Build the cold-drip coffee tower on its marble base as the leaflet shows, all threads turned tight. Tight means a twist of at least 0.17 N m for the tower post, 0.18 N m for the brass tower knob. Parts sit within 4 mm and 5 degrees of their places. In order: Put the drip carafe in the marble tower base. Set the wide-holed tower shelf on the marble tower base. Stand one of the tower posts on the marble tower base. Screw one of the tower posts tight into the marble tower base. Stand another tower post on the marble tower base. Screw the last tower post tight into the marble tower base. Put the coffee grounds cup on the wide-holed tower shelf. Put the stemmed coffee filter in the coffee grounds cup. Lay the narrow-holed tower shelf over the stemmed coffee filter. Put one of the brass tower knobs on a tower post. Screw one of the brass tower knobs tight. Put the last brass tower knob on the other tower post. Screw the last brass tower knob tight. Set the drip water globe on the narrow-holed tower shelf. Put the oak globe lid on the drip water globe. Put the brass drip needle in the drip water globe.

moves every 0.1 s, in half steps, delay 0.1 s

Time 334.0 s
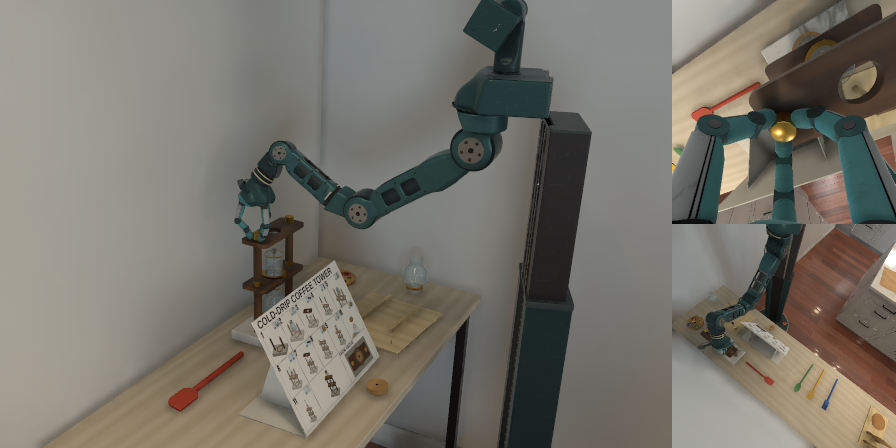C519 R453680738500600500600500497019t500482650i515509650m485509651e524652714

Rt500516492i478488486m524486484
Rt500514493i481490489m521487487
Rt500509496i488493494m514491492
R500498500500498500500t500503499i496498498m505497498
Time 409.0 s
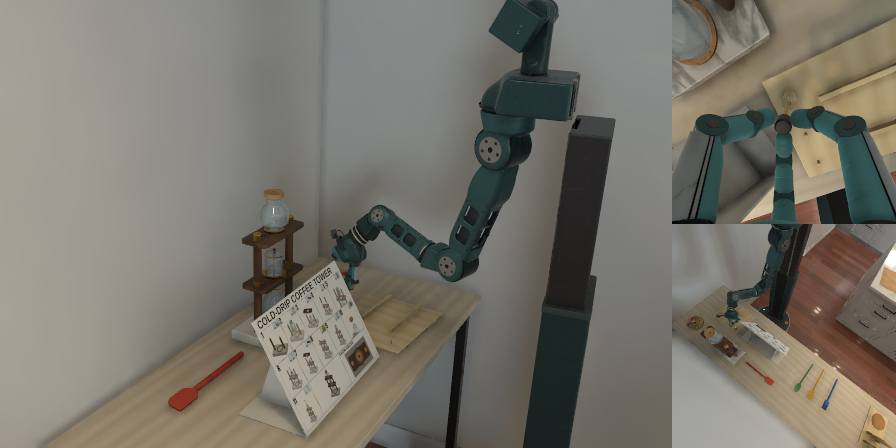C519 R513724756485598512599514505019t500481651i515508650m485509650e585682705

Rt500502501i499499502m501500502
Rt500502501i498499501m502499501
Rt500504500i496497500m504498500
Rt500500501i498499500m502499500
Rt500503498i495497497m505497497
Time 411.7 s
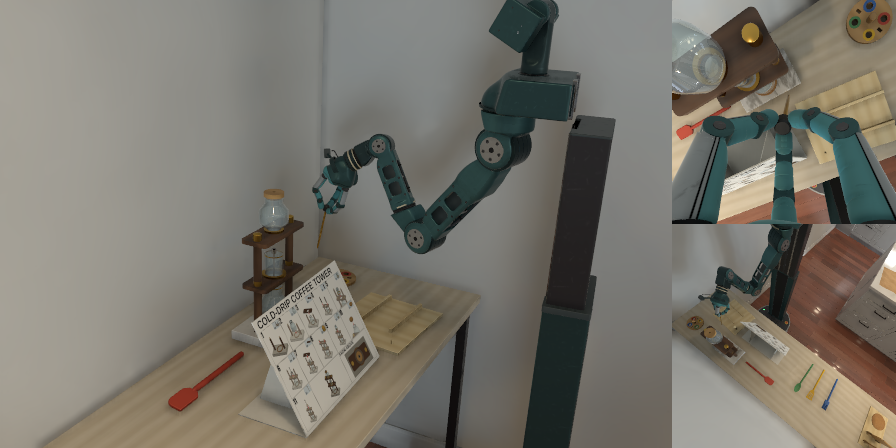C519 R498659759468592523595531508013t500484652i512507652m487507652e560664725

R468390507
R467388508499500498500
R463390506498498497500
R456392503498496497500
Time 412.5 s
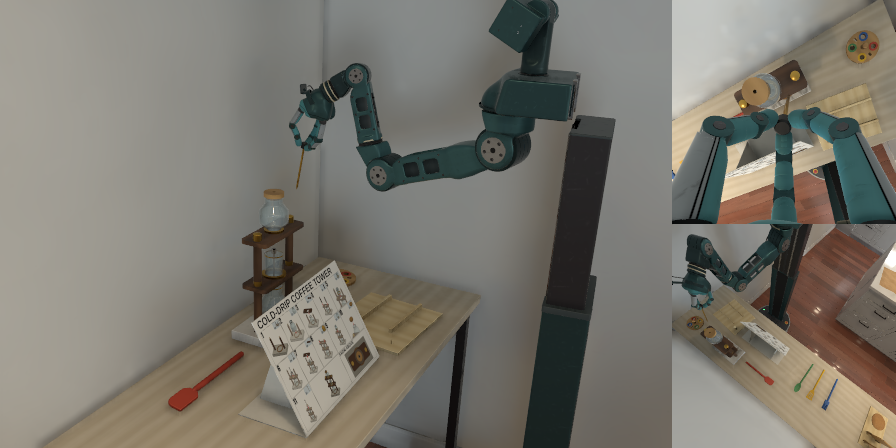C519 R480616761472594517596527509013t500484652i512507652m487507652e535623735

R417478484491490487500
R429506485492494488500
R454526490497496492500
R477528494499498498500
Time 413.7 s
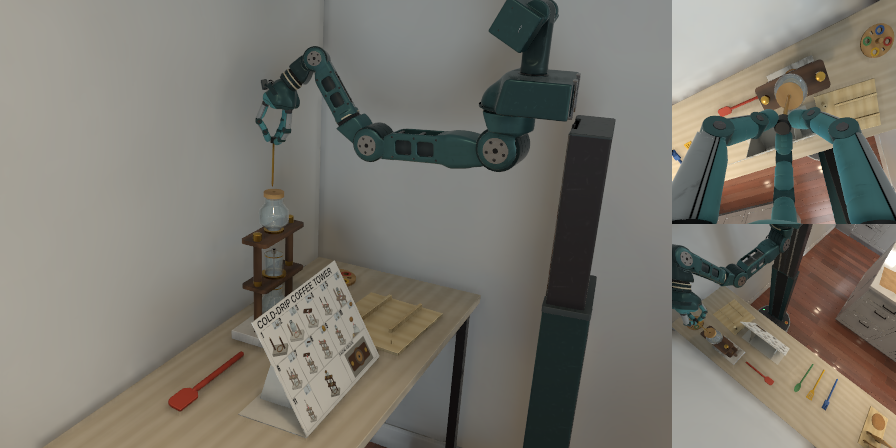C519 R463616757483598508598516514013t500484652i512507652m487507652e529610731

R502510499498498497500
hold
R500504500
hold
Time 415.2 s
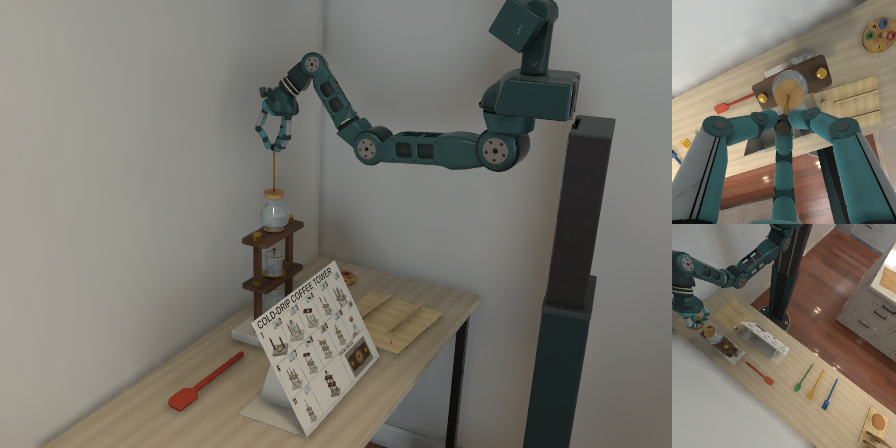C519 R463622756485599507598514515013t500484652i512507652m487507652e530614731

Rm512492493
Rm512491493
Rm512491493
R500506500m512491493
R500526500m512491493
R500544500m512491493
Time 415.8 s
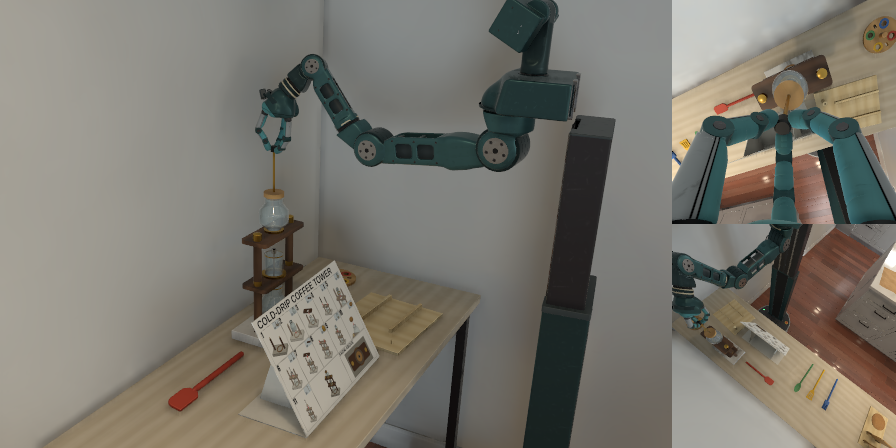C519 R463623756485599507598514515013t500484652i512507652m487507652e530615731

R500554500m512491493
R500554500m512491493
R502556499m512491493
R502556499m512491493
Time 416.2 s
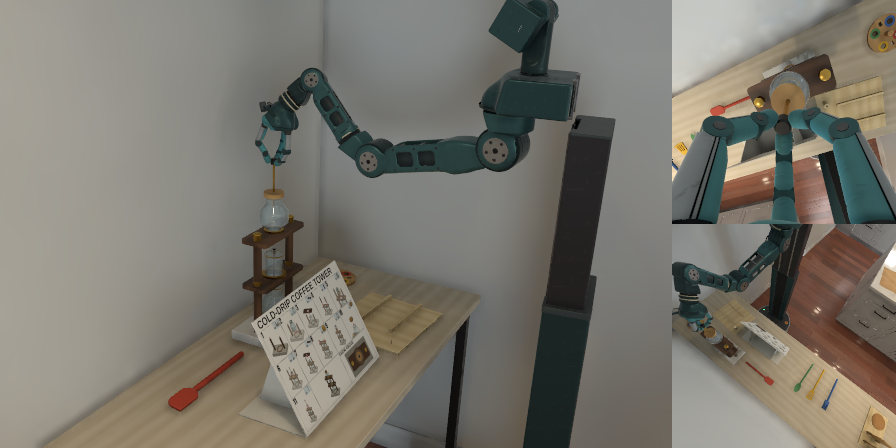C519 R463634756485599507598514515013t500484652i512507652m487507652e532624730

R500556500m512491493
R500552500m512491493
R500546500m512491493
R500538500m512491493
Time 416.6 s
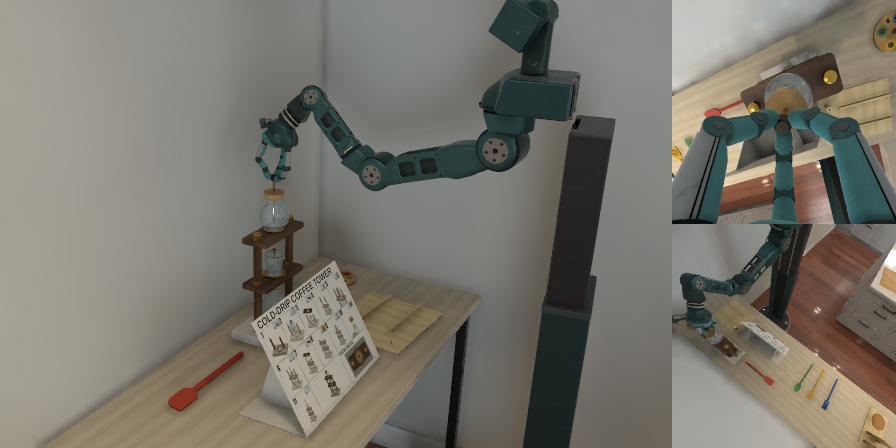C519 R463645756485599507598514515013t500484652i512507652m487507652e534632728

R500528500m512491493
R500516500m512491493
R500506500m512491493
Rm512491493
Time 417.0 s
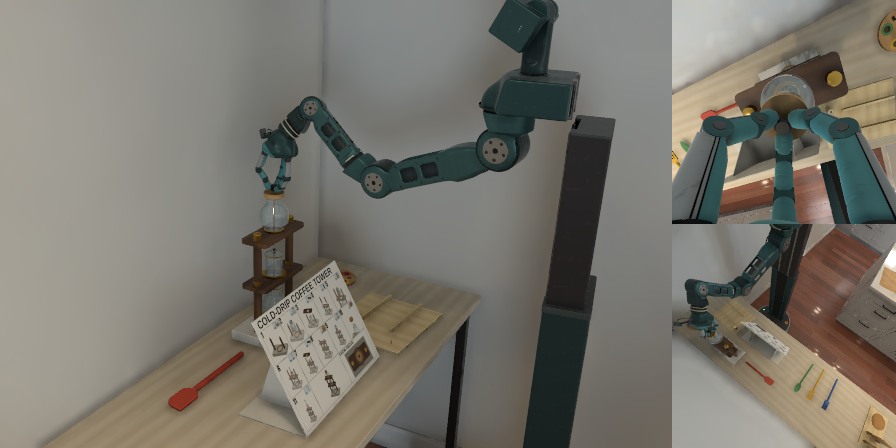C519 R463650756485599507598514515013t500484652i512507652m487507652e535634728

Rm512491493
Rm512491493
Rt500506498i493496497m507495496
Rt500501500i499499500m501499500
Rt500499500i501500500m499500500
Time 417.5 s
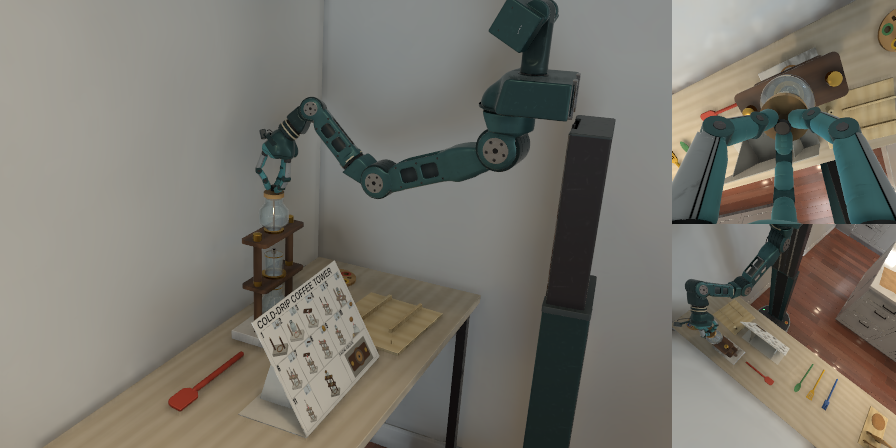C519 R463650756485599507598514515014t500484652i513507652m487508652e535634728

Rt500499500i501501500m499501500
Rt500498499i501501499m499501499
Rt500498499i502501499m498501499
Rt500497500i503502500m497502500
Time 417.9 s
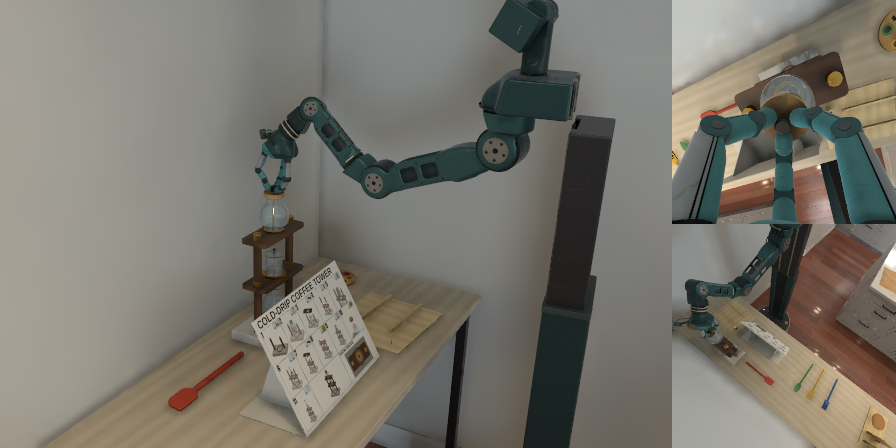C519 R463650756485599507598514515018t500481652i514508652m485509652e535634728

Ri504502500m497502500
Rt500498501i504502501m497502501
hold
R500492500t500495500i505503500m496503500
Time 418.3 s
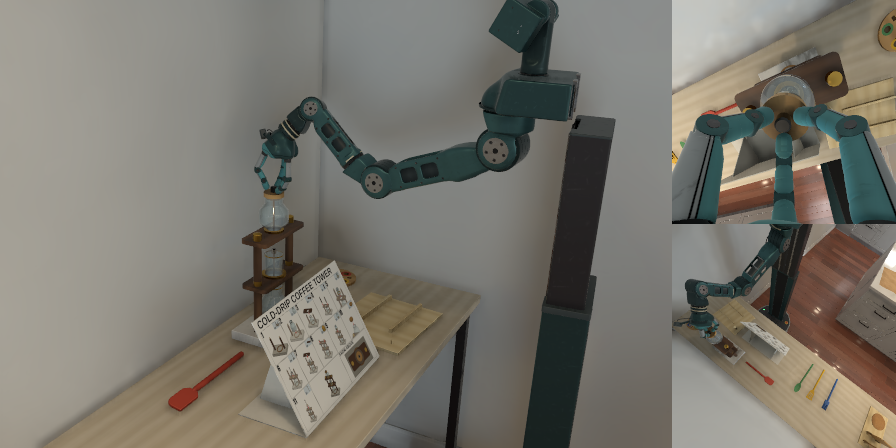C519 R463650756485599507598514515026t500479652i518511653m482511652e535634728

R502470499t500490500i509505500m491505500
R507448496501502502500t500485500i513507500m487507500
R519434489502502506500t500483500i515509500m485509500
R540436480505504514500t500483500i516509500m484509500
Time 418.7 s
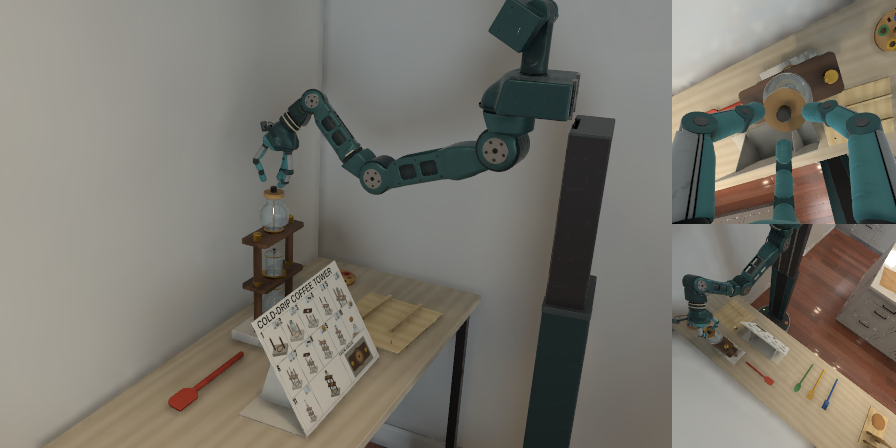C519 R464641755483598508598516514055t500464652i530518653m470518652e534631728

R565450471509506520500t500488500
R584470460510508522500
R592492454507508522500
R591510455506508520500
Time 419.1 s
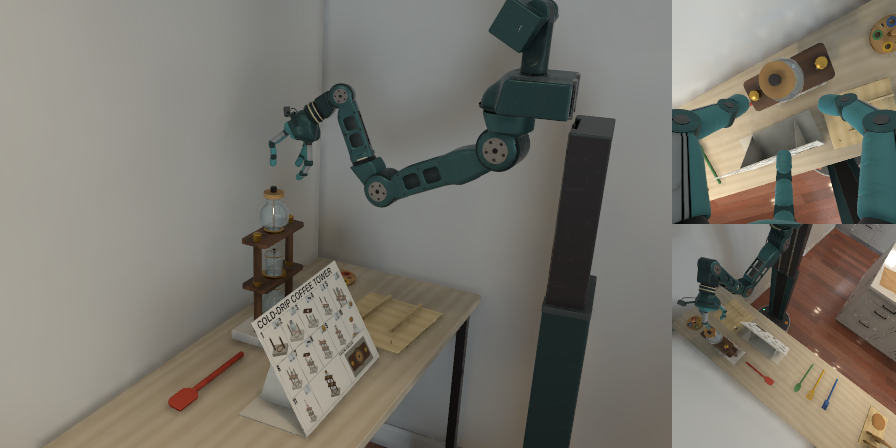C519 R479634748468593515595531511079t500452652i541524652m459524652e540644726

R579520463505508514500
R562520470502506511500
R544516480501504509500
R529512485
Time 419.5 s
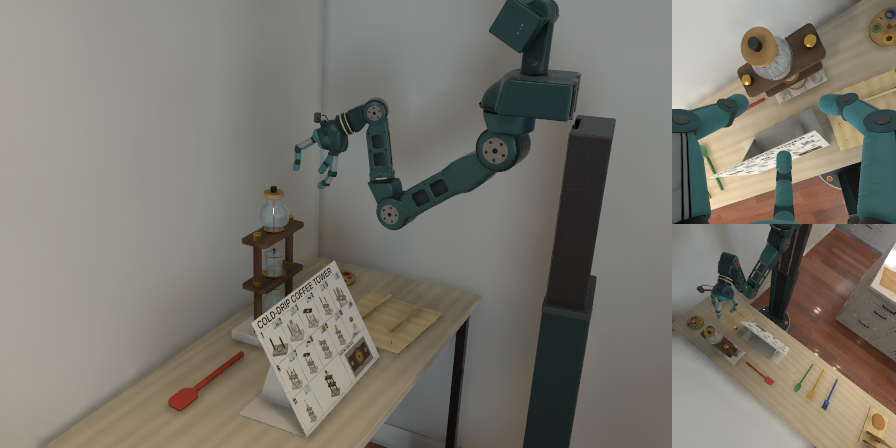C519 R492637742459589519591540508079t500452652i541524652m459524652e548656722

R514506493501502502500
hold
R500502500
hold
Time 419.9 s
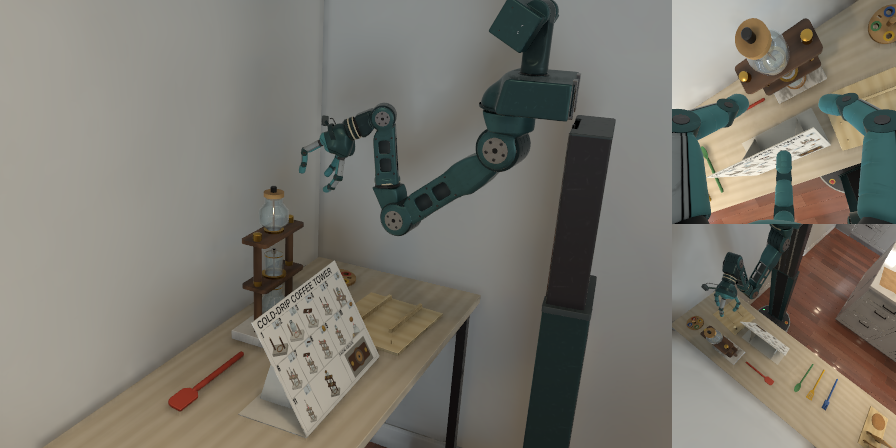C519 R494638741459589520591541507079t500452652i541524652m459524652e549657721

hold
hold
hold
hold
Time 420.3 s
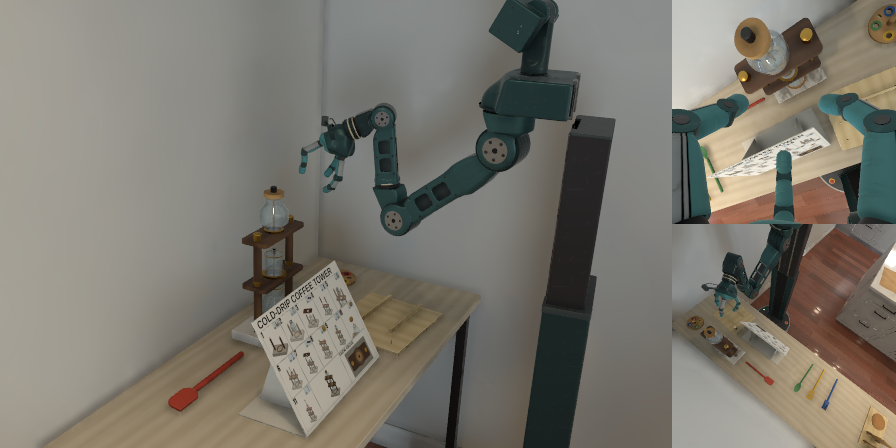C519 R494638741459589520591541507079t500452652i541524652m459524652e549658721

hold
hold
hold
hold
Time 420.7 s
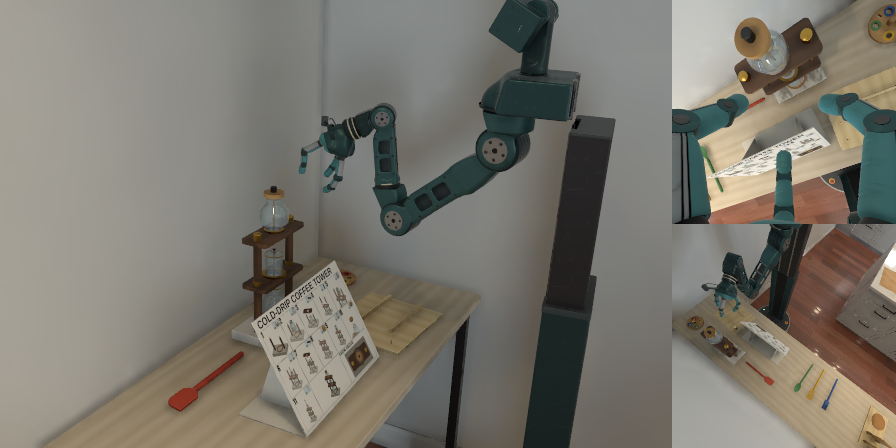C519 R494638741459589520591541507079t500452652i541524652m459524652e549657721

done
